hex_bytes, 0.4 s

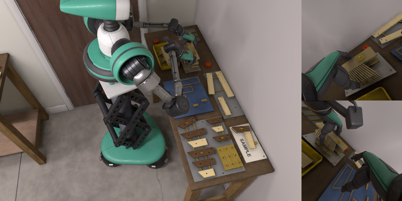R 165 1037 1021, 1 100 2, 92 -2 40, 95, tips 15 -8 124, 24 101 126, 6 102 125, -10 40 66, -21 39 59. L 208 1077 1203, 2 100 -2, -98 1 -21, 82, tips 14 0 124, 24 -97 125, 6 -98 125, -10 -43 56, -22 -42 51. Base. Camera 2033, -3 81 59, 100 4 0

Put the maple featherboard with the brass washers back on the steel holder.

80080080080080080001B8008008008008008008008008008008008008008008007DB8247F88008008004B5800800800800800800800800800800800800800800800800800800
